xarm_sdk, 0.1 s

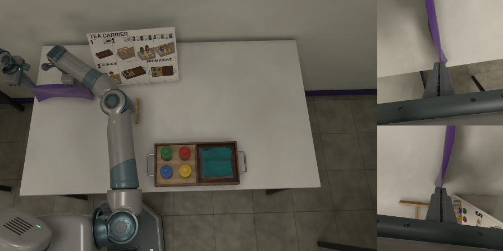R 754 -15 151, 0 0 -100, 99 -12 0, 2. L 784 226 150, 0 0 -100, -99 12 0, 2. Base. Camera 60 -456 1417, 32 -4 -95, -12 -99 0
right.set_servo_cartesian([754.2, -15.1, 151.4, 179.9, -0.1, 83.0])
right.set_gripper_position(13)
left.set_servo_cartesian([783.9, 226.1, 150.5, -179.7, 0.0, -96.6])
left.set_gripper_position(13)
base.move(0.0, 0.0, 0.0)

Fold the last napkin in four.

right.set_servo_cartesian([752.7, -14.8, 174.3, 180.1, 0.0, 83.0])
right.set_gripper_position(1)
left.set_servo_cartesian([782.4, 226.2, 173.2, -179.9, 0.1, -96.6])
left.set_gripper_position(2)
base.move(0.0, -0.2, 0.0)
